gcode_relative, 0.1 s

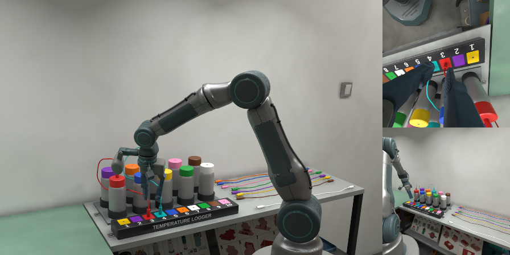R 527 201 138, 18 -14 -97, 72 69 3, 27. Base. Camera -544 979 691, 72 -66 -22, -67 -74 3

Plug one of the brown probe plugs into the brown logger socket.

G91 G1 X2.9 Y-21.7 Z15.2 A3.6 B2.3 C-2.4 S34.6
